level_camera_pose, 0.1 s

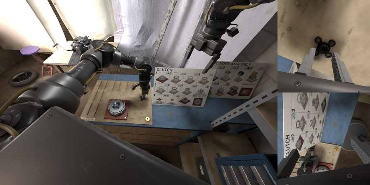R 280 269 392, 0 100 0, 36 0 -93, 110. L 36 614 454, 0 100 0, -20 0 98, 36. Base. Head 24 52. Camera 672, 0 79 62, 100 0 0
R570567348500600500536500407110 L509653363500600500480500598036 B500500500 E500500

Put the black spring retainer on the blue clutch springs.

L509659363
